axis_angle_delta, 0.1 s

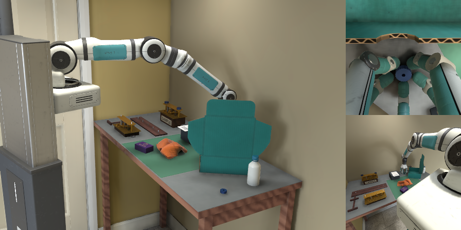R 676 -341 15, 0 0 -100, 26 97 0, 30, tips 0 -22 147, 21 -6 147, 13 18 147, -14 19 146, -22 -7 147. Camera -653 -1302 663, 69 67 -29, 70 -71 2

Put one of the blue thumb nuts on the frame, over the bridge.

position: 0.0 0.0 -0.2; rotation: -0.48 -0.86 -0.16 0.1; gripper: 2.0; thumb: 0.0 0.4 -0.1; index: -0.5 0.1 -0.2; middle: -0.3 -0.5 -0.2; ring: 0.3 -0.4 -0.2; little: 0.5 0.2 -0.2
